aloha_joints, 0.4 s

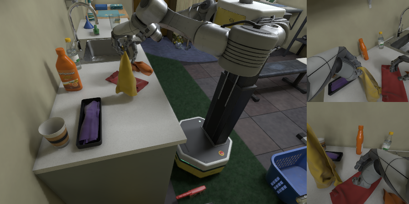R joints 47 59 -57 129 27 -67 108, 626 -133 1065, 17 50 -85, 97 -25 5, 27, tips 15 29 134, 25 72 135, 7 73 135, -11 73 131. L joints 86 55 -71 116 62 -60 81, 667 30 1212, 1 -31 -95, -97 22 -8, 0, tips 18 -47 133, 26 -60 136, 6 -57 134, -11 -54 132. Torso joints 792. Base. Camera 738 733 1505, -23 -72 -66, -96 28 3
[1.494, 0.966, -1.232, 2.032, 1.078, -1.052, 1.422, 0.00, 0.018, -0.047, 0.133, 0.026, -0.060, 0.136, 0.006, -0.057, 0.134, -0.011, -0.054, 0.132, 0.819, 1.025, -0.995, 2.254, 0.475, -1.166, 1.881, 0.26, 0.015, 0.029, 0.134, 0.025, 0.072, 0.135, 0.007, 0.073, 0.135, -0.011, 0.073, 0.131, 0.792, 0.000, 0.000, 0.000]

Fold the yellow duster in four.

[1.494, 0.966, -1.232, 2.032, 1.077, -1.052, 1.423, 0.00, 0.019, -0.063, 0.126, 0.023, -0.048, 0.131, 0.007, -0.054, 0.133, -0.011, -0.054, 0.132, 0.727, 0.867, -1.002, 2.259, 0.189, -1.345, 2.115, 0.27, 0.015, 0.029, 0.134, 0.025, 0.072, 0.135, 0.007, 0.073, 0.135, -0.011, 0.073, 0.131, 0.792, 0.000, 0.000, 0.000]
